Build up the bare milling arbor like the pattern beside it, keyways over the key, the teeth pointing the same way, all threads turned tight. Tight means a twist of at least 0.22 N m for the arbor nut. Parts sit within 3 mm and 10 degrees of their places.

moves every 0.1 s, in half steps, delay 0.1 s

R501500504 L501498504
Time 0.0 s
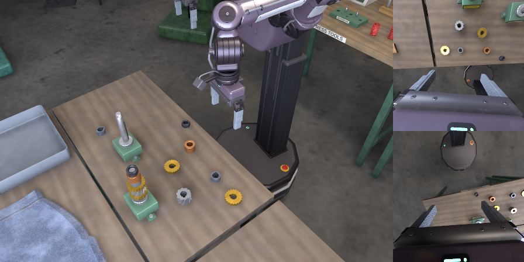C546 R480656537500600500548500412110e477588613 L511673428500600500452500588110e578593464

R501494504 L501494504
R501484504e499486496 L503482503e494486500
R503470503e497470497 L501468501e493470498
R503458503e499460496 L500458503e493460498
R501450504e503456494 L501450504e491456502
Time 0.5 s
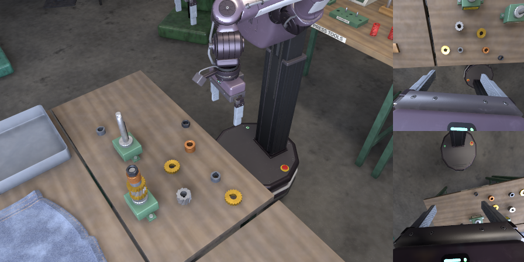C546 R480650537500600500548500412110e477582613 L511667427500600500452500588110e578587464

R501448504e504456496 L501446504e493456504
R501456504e502458496 L501452504e493460501
R501460501e499460496 L501458504e493460498
R501458501e499460496 L501458501e493460498
R500460503e499462496 L501460501e493460498
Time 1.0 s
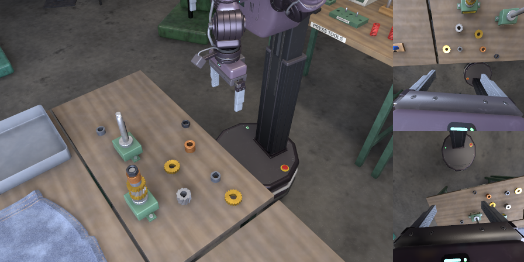C546 R480637537500600500548500412110e478570613 L511654427500600500452500588110e578575464

R501462504e497462497 L501460504e494460500
R501460504e497460497 L501458504e494460500
R501456504e500458497 L501456504e493458501
R503462503e497462497 L501462504e493462498
R503476503e493468495 L503474503e495468494
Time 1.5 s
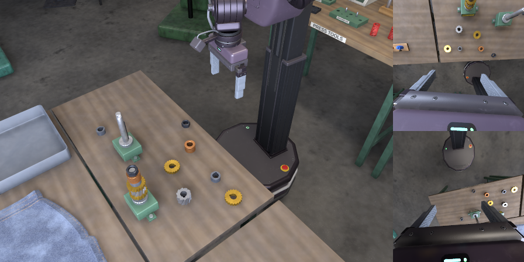C546 R480626537500600500548500412110e478559613 L511643428500600500452500588110e578564464

R501490504 L503488503
hold
R500498503
hold
hold
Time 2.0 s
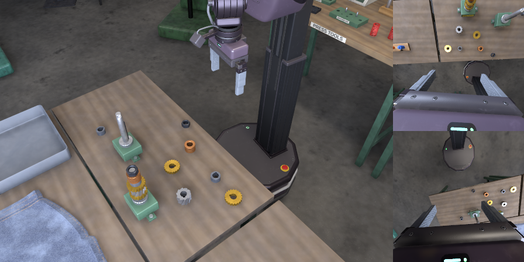C546 R480625537500600500548500412110e477557613 L511642427500600500452500588110e578562464

hold
B502504501
B505511503
B509520506
B513528509
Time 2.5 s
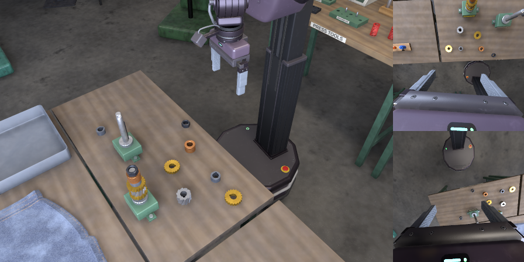C546 R480624533500600499548499412110e477557607 L512641424500600500452500587110e579562459

B517535511
B520541512
B521546513
B523550515
B524552516
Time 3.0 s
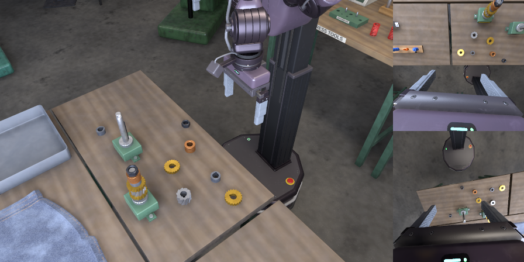C546 R484625501500600500553500415110e478557576 L522642393500600500447500585110e587562434

B525553516
B525554516
B524553516
B523550515
B521545514
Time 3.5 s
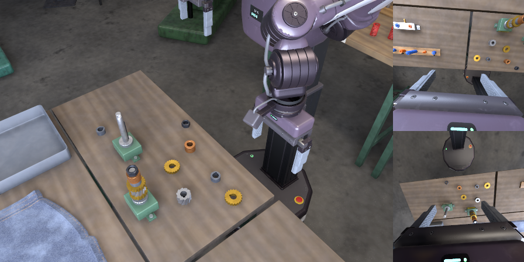C546 R492625463500600500558500418110e480557538 L536642358500600501442500582110e598562403

B519540512
B516534510
B513527508
B509520506
B505512504
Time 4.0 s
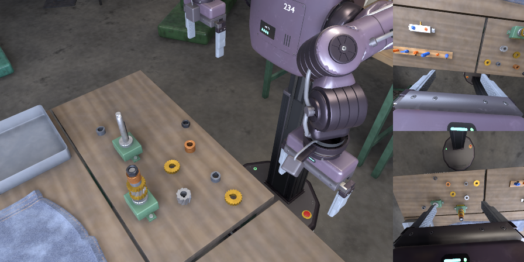C546 R497624441500600500561500421110e483557517 L545642338500600500439500579110e606562385

hold
hold
hold
hold
hold
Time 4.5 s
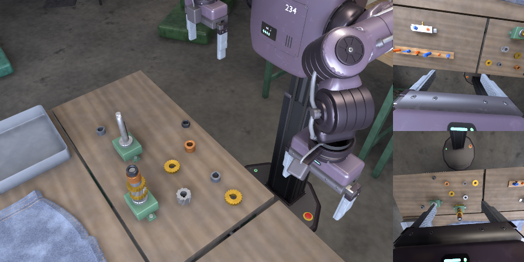C546 R497624441500600500561500421110e483557515 L545641338500600500439500579110e606562384

hold
hold
hold
hold
hold
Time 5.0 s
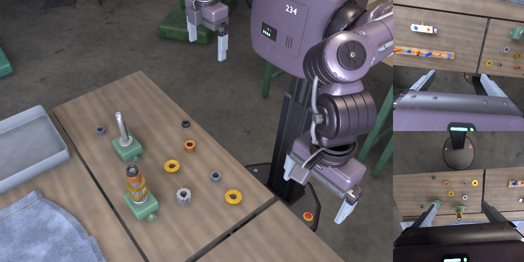C546 R498624440500600500561500421110e483557514 L546642337500600500439500579110e607562383

L500498504 E496501
R501500502 E477505
E446512
E413520
E390526
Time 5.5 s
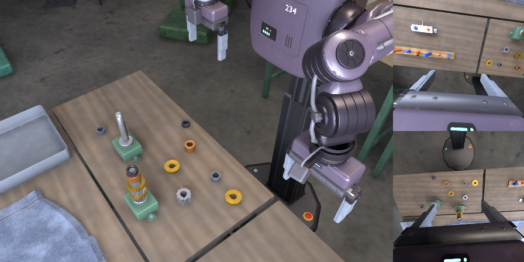C546 R498625440500600500561500421110e483557514 L546642337500600500439500579110e606562383

E382527
E391525
E417519
E451511
hold
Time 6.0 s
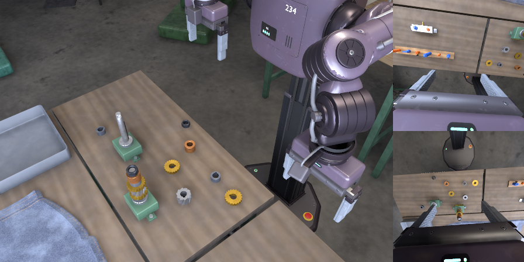C546 R498625440500600500561500421110e483557514 L546642337500600500439500579110e606562383

hold
hold
hold
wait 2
R501512502500490498500e505498497
R502524500503478497500e509494496
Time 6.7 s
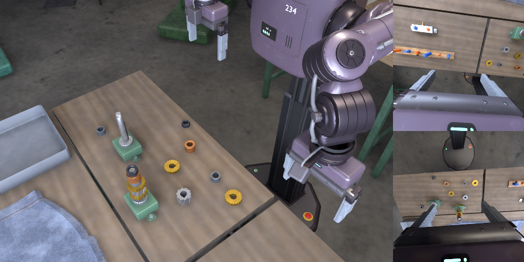C546 R498625440500600500562500421110e484556515 L546642337500600500439500579110e606562383

R502534499503472497500e514490493
R502540499503468497500e509494488
R504542501505464497500e501502482
R504542499505464495500e496508476
R502542499505464495500e497508472
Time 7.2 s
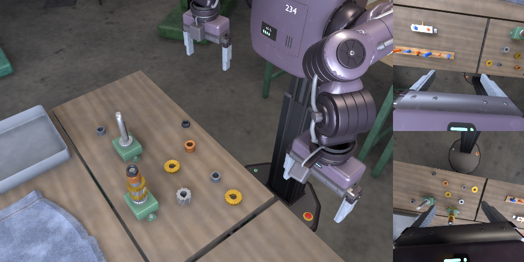C546 R498635439503600505583500444110e485556511 L546642337500600500439500579110e606562383

R502542499505464497500e495510470
R502542499505464497500e492514467
R504544499505464497500
R502542499504464499500
R502542500506464500500
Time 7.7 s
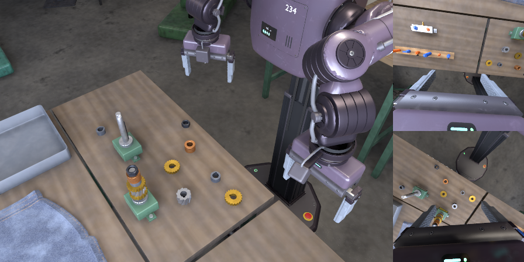C546 R499648437503599512597500476110e485559503 L546642337500600500439500579110e606562383

R502542499506464500500
R502542499504466499495
R502542499504466499500
R500542500506464501488
R500542500506464501500e522506460
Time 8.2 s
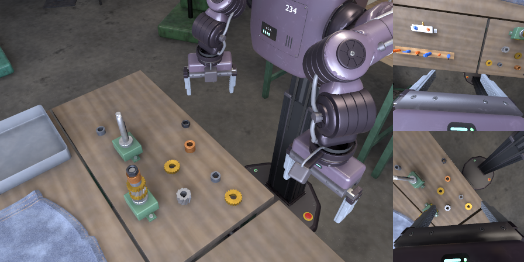C546 R499660436498598518599500510106e487561493 L546642337500600500439500579110e607562383

R502542499506464501492
R502540499506464501500
R502542499505464503492
R500542498503464503500
R500542498503466503493
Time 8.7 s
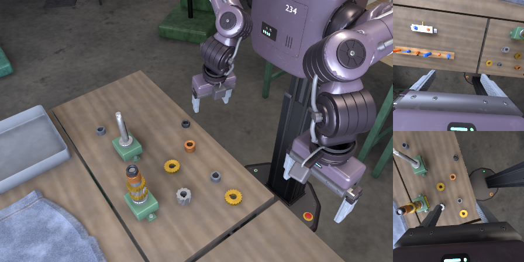C546 R500672435489597522590500544083e493564483 L546642337500600500439500579110e606562383

R502542499505466503500
R502542499505464503493
R500542498503464503500e500532467
R501540496503464505493e485544469
R500542498503464505500e485548469
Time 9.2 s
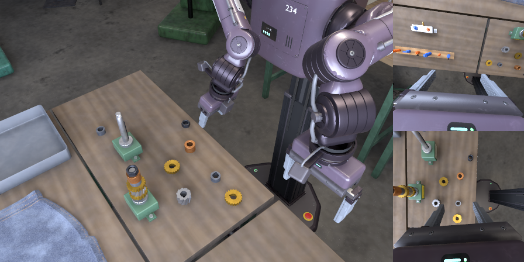C546 R500685433478595521569500572063e495571474 L546642337500600500439500579110e606562383

R500542498503464505500e487548470
R501542496503464505500e487550472
R503542497502464507500e488552474
R503542497502464507500e494546476
R501540496502464507497e503534478
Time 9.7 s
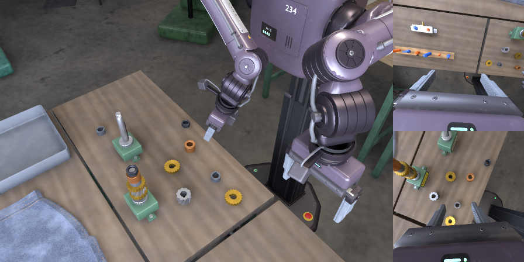C546 R500697431467593514540500592062e491584467 L546642337500600500439500579110e607562383

R500540498500466506497e501538482
R502542499500466506500e498540483
R500542498500464506497e493544486
R501542496500464506500e486554488
R503542497499464506500e483556494
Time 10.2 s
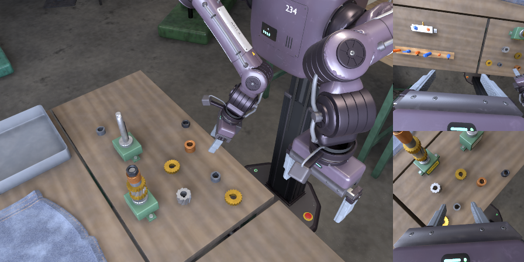C546 R500709430458591503506500600059e490596463 L546642337500600500439500579110e606562383

R503542497499464506500e484554496
R503542497499464506500e488548497
R501540496498464508500e485548502
R501540496496464507500e480556507
R503542495497464505500e476556514
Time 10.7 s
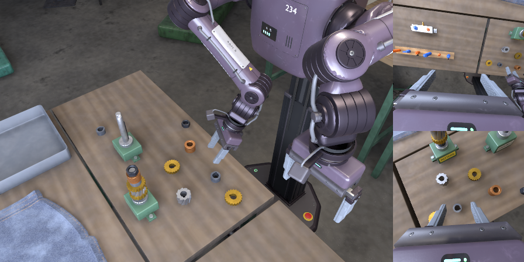C546 R501721428455588486471500596059e486610463 L546642337500600500439500579110e606562383

R503542497497464505500e473554518
R501542496497466505500e474552522
R503542497497466505500e475548525
R503540497497466505500e478536523
R502530499497472503500e478524523
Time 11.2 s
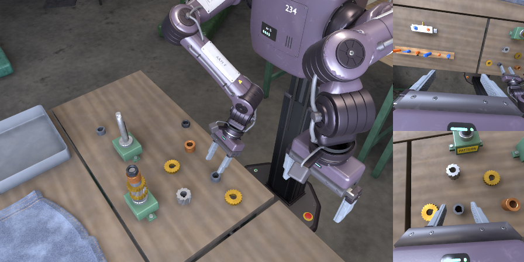C546 R501733426458585469440500580059e479624469 L546642337500600500439500579110e606562383

R502520500497480503500e482522522
R501510502498488501500
R501502502
hold
hold
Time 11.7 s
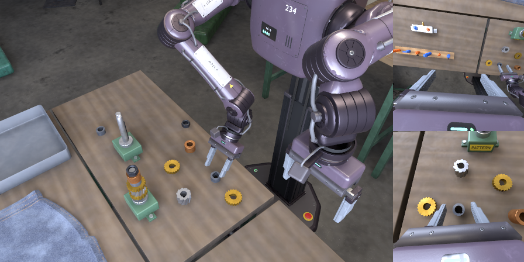C546 R501738426461584462430500572059e477626472 L546642337500600500439500579110e607562383

hold
hold
R501498504
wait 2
R501498502
hold
R501500502
R501512502e496520509
